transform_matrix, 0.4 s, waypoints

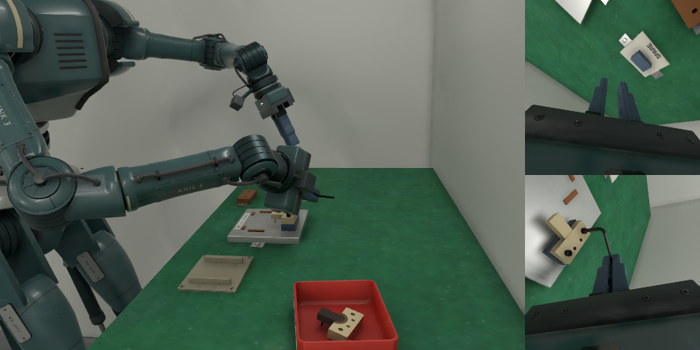R 565 -21 79, 35 80 -49, 18 46 87, 3. L 499 201 144, 42 -3 -91, -44 87 -23, 18. Base. Camera 654 -930 336, -19 95 -23, 98 19 -4
right matrix: -0.920 0.177 0.348 0.565 0.390 0.457 0.799 -0.021 -0.018 0.872 -0.490 0.079; gripper: 0.003
left matrix: -0.794 -0.436 0.424 0.499 -0.492 0.870 -0.027 0.201 -0.358 -0.230 -0.905 0.144; gripper: 0.018
base: 0.000 0.000 0.000

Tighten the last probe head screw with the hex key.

right matrix: -0.870 0.228 0.437 0.561 0.493 0.433 0.755 -0.027 -0.017 0.872 -0.489 0.078; gripper: 0.000
